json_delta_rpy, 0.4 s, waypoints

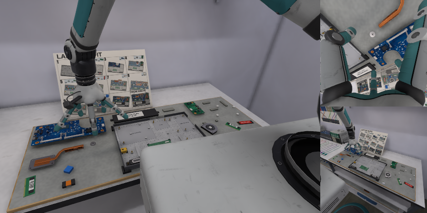R 578 307 102, -1 -1 -100, 100 7 -1, 129, tips 0 -73 147, 113 -37 129, 42 59 147, -42 59 147, -113 -37 129. Base. Camera -2 248 501, 81 -27 -52, -29 -96 5

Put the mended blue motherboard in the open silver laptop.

{"arm": {"position": {"x": 67.2, "y": 111.6, "z": -33.6}, "rotation": {"roll": 0.3, "pitch": -0.2, "yaw": 0.0}, "grip": 0.89, "thumb": {"thumb_x": 0.0, "thumb_y": -4.4, "thumb_z": -0.1}, "index": {"index_x": 0.1, "index_y": 0.1, "index_z": 0.2}, "middle": {"middle_x": 3.9, "middle_y": 5.0, "middle_z": -0.1}, "ring": {"ring_x": -3.9, "ring_y": 5.0, "ring_z": -0.1}, "little": {"little_x": 0.2, "little_y": 0.4, "little_z": -0.5}}, "base": {"forward": 0.0, "left": -0.2, "turn_left": 0.0}}
